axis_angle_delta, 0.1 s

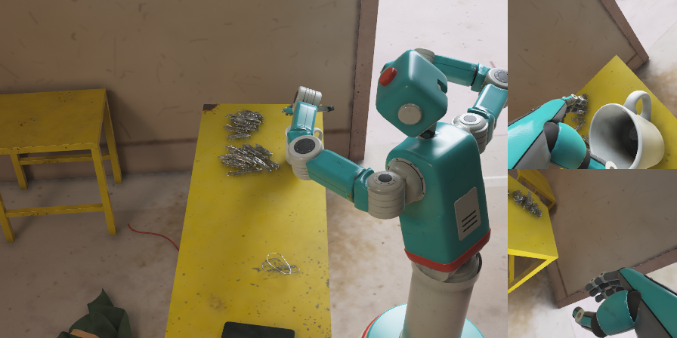R 443 -288 687, 21 -4 -98, 96 -20 22, 22, tips 10 15 82, 14 46 82, 3 47 83, -8 47 81, -18 49 72. L 524 -24 631, 0 -1 -100, -90 43 0, 63, tips 10 19 74, 14 -81 74, 3 -84 73, -8 -86 71, -20 -81 56. Camera -598 1127 1857, 57 -50 -65, -67 -74 -2

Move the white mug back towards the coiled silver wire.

right thumb: 0.0 0.0 0.0; middle: 0.0 0.0 0.0; ring: 0.0 0.0 0.0; little: 0.0 0.0 0.0
left position: 0.0 -0.1 -1.9; rotation: 0.85 -0.18 0.49 0.4; thumb: 0.0 0.3 -0.2; index: 0.0 -0.3 -0.1; middle: 0.0 0.0 0.0; ring: 0.0 0.0 0.0; little: 0.0 0.1 0.1
